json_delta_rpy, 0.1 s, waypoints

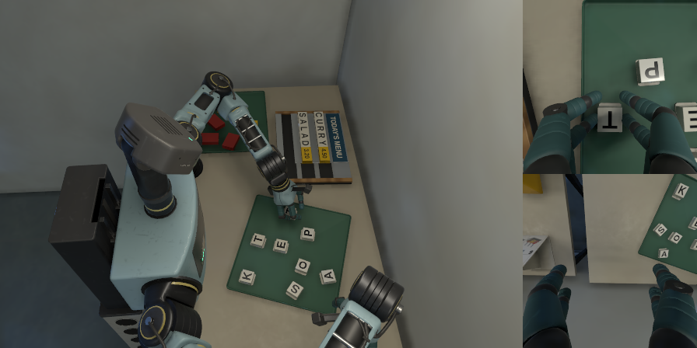R 427 -262 302, 0 0 -100, 0 100 0, 112, tips 19 -66 131, 19 66 131, -19 66 131, -19 -66 131. L 392 204 30, 35 -13 -93, -35 -94 0, 22, tips 19 20 130, 19 -18 129, -19 -24 131, -19 24 131. Base. Camera 225 -491 1162, 5 60 -80, 100 -8 0

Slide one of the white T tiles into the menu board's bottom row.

{"right": {"position": {"x": 0.0, "y": 0.0, "z": 0.2}, "rotation": {"roll": 0.0, "pitch": -0.1, "yaw": 0.0}, "thumb": {"thumb_x": 0.0, "thumb_y": 0.1, "thumb_z": 0.0}, "index": {"index_x": 0.0, "index_y": -0.1, "index_z": 0.0}, "middle": {"middle_x": 0.0, "middle_y": -0.1, "middle_z": 0.0}, "ring": {"ring_x": 0.0, "ring_y": 0.1, "ring_z": 0.0}}, "left": {"position": {"x": 0.0, "y": 0.0, "z": 10.0}, "grip": 0.16, "thumb": {"thumb_x": 0.0, "thumb_y": -0.7, "thumb_z": -0.2}, "index": {"index_x": 0.0, "index_y": 2.6, "index_z": -0.5}, "middle": {"middle_x": 0.0, "middle_y": 9.2, "middle_z": -2.6}, "ring": {"ring_x": 0.0, "ring_y": -9.0, "ring_z": -2.1}}, "base": {"forward": 0.4, "left": -0.1, "turn_left": 0.0}}
